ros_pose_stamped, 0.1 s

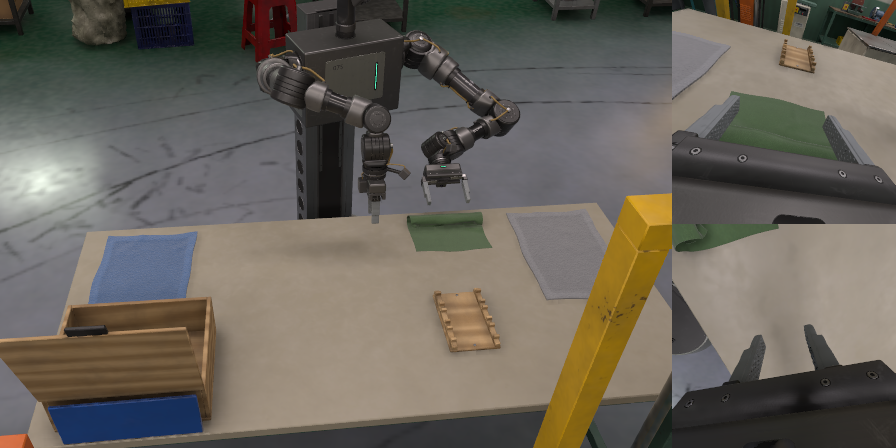R 606 -159 117, 17 -6 -98, 94 -30 17, 51. L 602 98 92, 90 -29 -31, -31 -95 0, 109. Base. Camera 1887 -866 1259, -71 32 -63, 41 91 1
right_pose: {position: {x: 0.6063, y: -0.1589, z: 0.1168}, orientation: {x: 0.805, y: 0.587, z: 0.051, w: 0.071}}
right_gripper: {position: 0.0514}
left_pose: {position: {x: 0.6023, y: 0.0983, z: 0.0924}, orientation: {x: 0.800, y: -0.128, z: 0.579, w: 0.091}}
left_gripper: {position: 0.1087}
base: {forward: 0.0000, left: 0.0000, turn_left: 0.000}

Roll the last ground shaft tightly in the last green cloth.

right_pose: {position: {x: 0.6062, y: -0.1589, z: 0.1169}, orientation: {x: 0.805, y: 0.587, z: 0.051, w: 0.071}}
left_pose: {position: {x: 0.6016, y: 0.0978, z: 0.0872}, orientation: {x: 0.800, y: -0.128, z: 0.579, w: 0.091}}
base: {forward: 0.0002, left: 0.0000, turn_left: 0.001}
